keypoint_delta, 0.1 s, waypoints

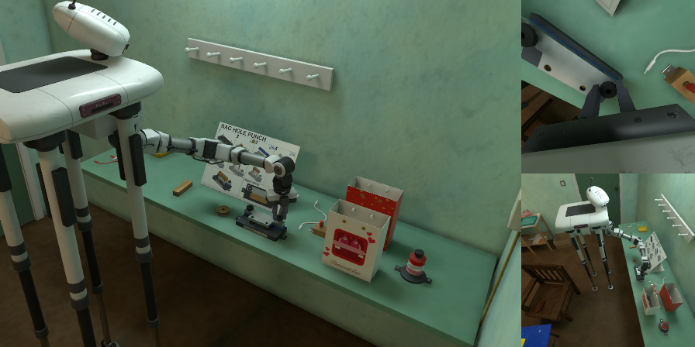R 118 1001 1414, 0 100 1, 96 0 28, 28. Base. Camera 1834, 2 50 87, 100 -4 0

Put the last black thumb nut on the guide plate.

R500507499527499509473499493 B500500500
